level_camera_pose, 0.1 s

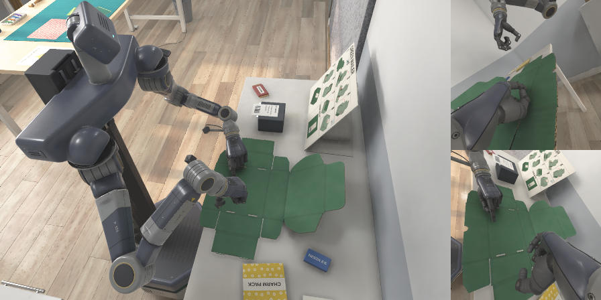R -57 842 535, -11 99 -8, 81 13 57, 22, tips 17 21 106, 17 72 107, 6 44 75, -10 40 66, -21 39 60. L -43 990 773, 7 90 -43, -17 43 89, 0, tips 32 -79 92, 29 -109 122, 6 -40 64, -10 -37 59, -22 -37 55. Base. Camera 973, -6 74 67, 100 8 0
R486710384489599492581513557022t500500500i500500500m500500500r500500500l500500500 L489748443507590457483543589000t500500500i500500500m500500500r500500500l500500500 B500500500

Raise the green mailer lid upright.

R491711382489599493584513553022i500499500m501500500 L489750443507591460483541590000t501513512i499506502
